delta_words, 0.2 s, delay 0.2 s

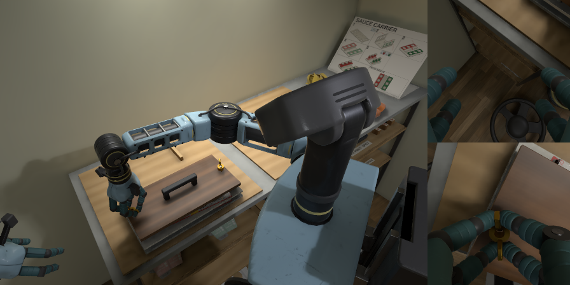R -262 661 505, -2 100 0, 49 1 87, 0, tips 19 -8 129, 19 7 130, -19 9 130, -19 -6 130. L -438 621 348, 16 82 55, 96 0 -27, 80, tips 19 48 131, 19 -48 131, -19 -48 131, -19 47 131. Base. Camera 1562, -2 64 77, 100 4 0

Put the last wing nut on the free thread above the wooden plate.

R down 10 open 1t500513494i500470478m500470479r500524486 L right 0 close 1t500500500i500501500m500501500r500500500 B500500500
